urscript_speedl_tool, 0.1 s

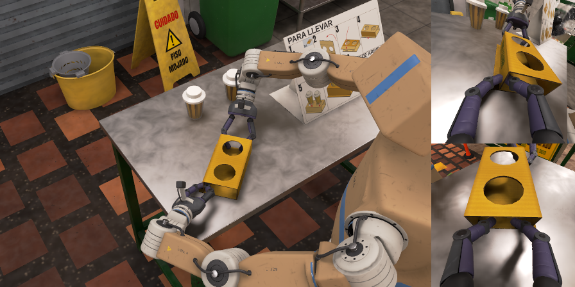R 52 1109 1036, -21 62 -76, -96 0 27, 25, tips 0 -21 146, 0 21 147. L -46 1100 867, 35 32 88, 91 -33 -25, 0, tips 0 7 145, 0 -7 146. Base. Camera 1126, -1 73 69, 100 1 0

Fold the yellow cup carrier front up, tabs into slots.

speedl(in_tool([0.000, 0.000, 0.000, 0.00, 0.00, 0.00]), a=5) # right
rq_move(181) # right
set_thumb([0.000, 0.000, 0.000]) # right
set_index([0.000, -0.010, 0.000]) # right
speedl(in_tool([-0.007, -0.013, 0.000, 0.00, 0.00, 0.00]), a=5) # left
rq_move(255) # left
set_thumb([0.000, 0.000, 0.000]) # left
set_index([0.000, 0.000, 0.000]) # left
set_base([0.000, 0.000, 0.00])
